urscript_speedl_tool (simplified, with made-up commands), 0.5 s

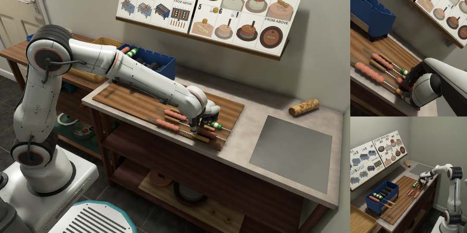R 113 742 769, 3 100 6, 46 -6 89, 24, tips 21 43 177, 34 89 178, 9 89 178, -14 57 94, -30 55 85. Base. Camera 1678, 2 66 75, 100 -3 0

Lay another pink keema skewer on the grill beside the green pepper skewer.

speedl(in_tool([0.007, -0.011, 0.029, -0.36, 0.01, 0.00]), a=5)
rq_move(209)
set_thumb([0.000, 0.000, 0.000])
set_index([0.000, 0.000, 0.000])
set_middle([0.000, 0.000, 0.000])
set_ring([0.000, 0.000, 0.000])
set_little([0.000, 0.000, 0.000])
set_base([0.000, 0.000, 0.000])
